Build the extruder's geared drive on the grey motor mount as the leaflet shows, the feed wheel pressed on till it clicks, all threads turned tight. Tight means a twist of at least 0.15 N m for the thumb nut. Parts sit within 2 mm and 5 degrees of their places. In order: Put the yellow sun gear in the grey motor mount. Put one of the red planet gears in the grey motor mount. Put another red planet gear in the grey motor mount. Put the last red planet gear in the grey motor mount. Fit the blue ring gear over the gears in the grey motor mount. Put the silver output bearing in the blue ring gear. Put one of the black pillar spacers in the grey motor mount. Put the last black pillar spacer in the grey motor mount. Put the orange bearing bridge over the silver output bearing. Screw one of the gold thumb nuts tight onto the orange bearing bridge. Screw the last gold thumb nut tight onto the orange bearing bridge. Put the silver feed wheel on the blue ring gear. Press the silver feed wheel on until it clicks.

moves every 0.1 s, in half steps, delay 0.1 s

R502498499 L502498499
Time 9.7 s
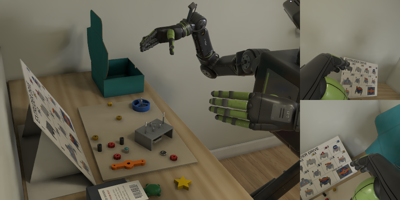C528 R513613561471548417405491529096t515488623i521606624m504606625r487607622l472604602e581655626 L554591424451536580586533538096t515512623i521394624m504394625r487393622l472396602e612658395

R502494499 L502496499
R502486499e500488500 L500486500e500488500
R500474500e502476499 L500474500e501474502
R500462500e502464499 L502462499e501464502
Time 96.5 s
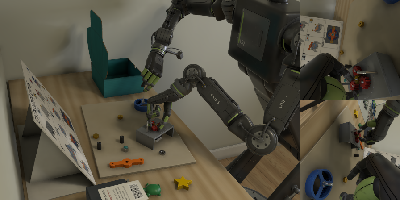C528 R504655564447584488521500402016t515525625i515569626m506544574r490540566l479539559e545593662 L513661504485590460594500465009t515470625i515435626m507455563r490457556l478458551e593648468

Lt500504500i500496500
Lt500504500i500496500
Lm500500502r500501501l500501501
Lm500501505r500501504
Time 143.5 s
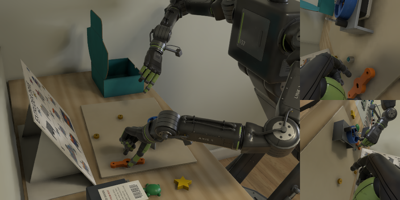C528 R503651561447584488522500403057t515498624i515596626m506543574r490540566l479539559e542593660 L492671472451586486527500404029t515484624i515423625m506457574r490460566l478461559e592624438

L504512500
L504514500
L503508501501502502500
hold
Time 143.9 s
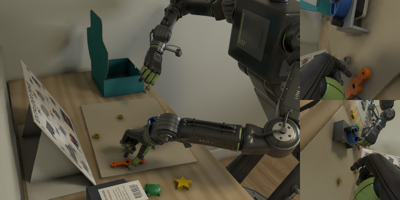C528 R503651561447584488522500403057t515498624i515596626m506543574r490540566l479539559e542593660 L492673472450586487526500403029t515484624i515423625m506457574r490460566l478461559e592626439

L502500499500500500500
hold
hold
Lt500494500i500504500
hold
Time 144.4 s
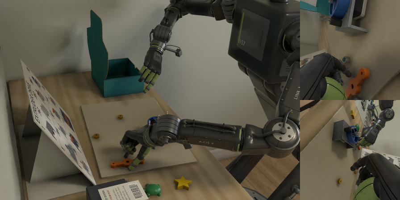C528 R503651561447584488522500403057t515498624i515596626m506543574r490540566l479539559e542593660 L492674472450586487526500403027t515483624i515424625m506457574r490460566l478461559e592626439

Lt500494500i500505500
Lt500496500i500504500
Lt500496500i500504500
Lt500496500i500504500
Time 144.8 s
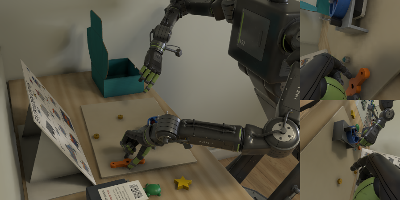C528 R503651561447584488522500403057t515498624i515596626m506543574r490540566l479539559e542593660 L492674472450586487526500403019t515477624i515428625m506457574r490460566l478461559e592626439

Lt500496500i500504500
Lt500497499i501503499
Lt500490497i501510497m500500498r500500498l500499498
Lt501482495i502518495m500500497r500500497l501500497
Lt502479494i503520495m500500497r500500497l501499497
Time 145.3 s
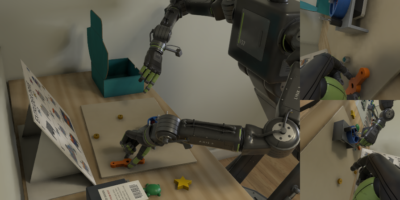C528 R503651561447584488522500403057t515498624i515596626m506543574r490540566l479539559e542593660 L492674472450586487526500403016t515474624i515431625m506457574r490460566l478461559e592626439

Lm500500497r500500497l501499497
L503494501m500500497r500500497
L503480501i502520494m500500497r500500497l500500498
L502464503500498500500m500500497r500500497l500500498
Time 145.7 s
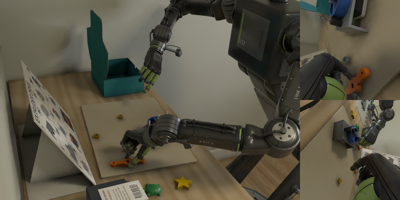C528 R503651561447584488522500403057t515498624i515596626m506543574r490540566l479539559e542593660 L492673472450586487526500403014t515473624i517431625m506457570r490460562l479460555e592626439

L509450514500490500500
L518442529500482500500m500500497r500499497l500499498
L530436547500478500500
L537436559500474500500m500500497l500499498
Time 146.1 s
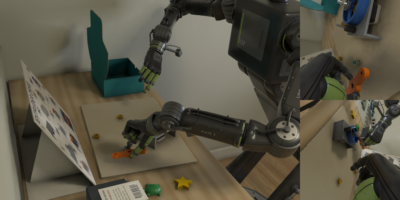C528 R503651561447584488522500403057t515498624i515596626m506543574r490540566l479539559e542593660 L494664475451586483533500406015t515474624i516431625m506456566r490460558l479460553e594623436

L542440566500474500500
L544444569502474499500m500499498r500499499l500499499
L545450571502472499500
L544456574500472500500
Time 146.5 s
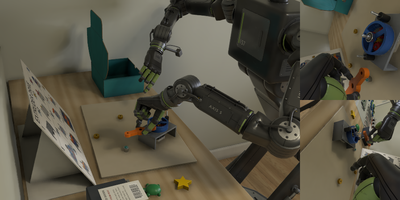C528 R503651561447584488522500403057t515498624i515596626m506543574r490540566l479539559e542593660 L502651488455586474550500413015t515474624i516431625m506456563r490459557l478459551e594624437

L543462572500474500500t503480494m500499500r499498499
L543470568500478500500
L539486558500480500500
L532502546500484500500
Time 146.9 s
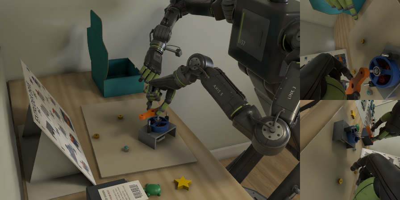C528 R503651561447584488522500403057t515498624i515596626m506543574r490540566l479539559e542593660 L512643504461586466566500425015t516473624i516431625m506455563r490457556l478458551e587628445

L519516526500490500500
L509522511500494500500
L503516501
L502504499
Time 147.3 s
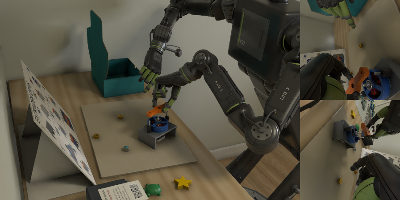C528 R503651561447584488522500403057t515498624i515596626m506543574r490540566l479539559e542593660 L516646510464586463572500431015t516473624i516431625m506455563r490457556l478458551e586633451

hold
hold
L503504498499500503500
L504510495500500504500
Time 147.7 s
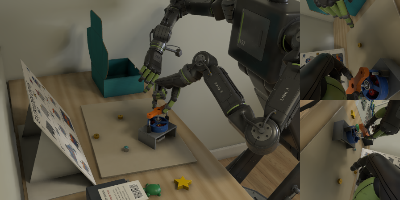C528 R503651561447584488522500403057t515498624i515596626m506543574r490540566l479539559e542593660 L516646510464586463572500431015t516473624i516431625m506455563r490457556l478458551e586633451

L504510495
L503506498
L502506499
L502506499
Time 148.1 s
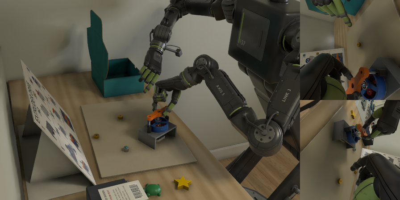C528 R503651561447584488522500403057t515498624i515596626m506543574r490540566l479539559e542593660 L516649510463585463572502431015t516473624i516431625m506455563r490457556l478458551e588634450

L502506499
L503508498
L503512498
L502514499
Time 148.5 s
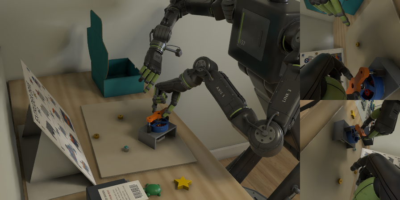C528 R503651561447584488522500403057t515498624i515596626m506543574r490540566l479539559e542593660 L516651510463585463572502431015t516473624i516431625m506455563r490457556l478458551e589635450

L502514499
L503514498
L503510501
L502506499
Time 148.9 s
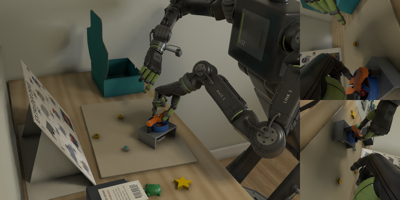C528 R503651561447584488522500403057t515498624i515596626m506543574r490540566l479539559e542593660 L516654510463585463572502431015t516473624i516431625m506455563r490457556l478458551e591636451

L502502499
hold
hold
Lt501485496i501515496
